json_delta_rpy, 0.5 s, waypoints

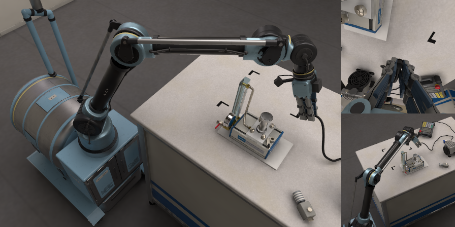R 1029 407 129, 44 1 -90, -5 100 -1, 13. Camera 1052 -384 899, -40 48 -78, 77 64 0

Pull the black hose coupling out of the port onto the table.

{"arm": {"position": {"x": 6.4, "y": 70.4, "z": -40.0}, "rotation": {"roll": 1.5, "pitch": -20.0, "yaw": -6.6}, "grip": 0.00}}
